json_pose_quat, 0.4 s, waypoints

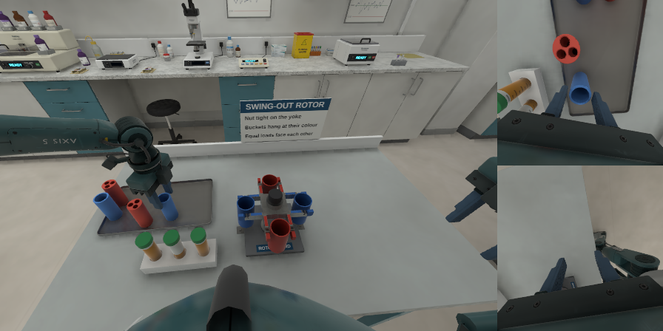R 240 -384 233, 0 0 -100, -100 -1 0, 53. L 463 212 99, 0 0 -100, 97 -26 0, 46. Base. Camera 113 -6 521, 74 -5 -67, -7 -100 0
{"right": {"position": [0.240, -0.384, 0.233], "rotation": [0.000, -0.709, 0.705, 0.001], "gripper": 0.053}, "left": {"position": [0.463, 0.212, 0.099], "rotation": [0.001, -0.794, -0.607, -0.002], "gripper": 0.046}, "base": [0.000, 0.000, 0.000]}

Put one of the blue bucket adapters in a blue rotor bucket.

{"left": {"position": [0.463, 0.212, 0.102], "rotation": [0.003, -0.794, -0.607, 0.000], "gripper": 0.031}}
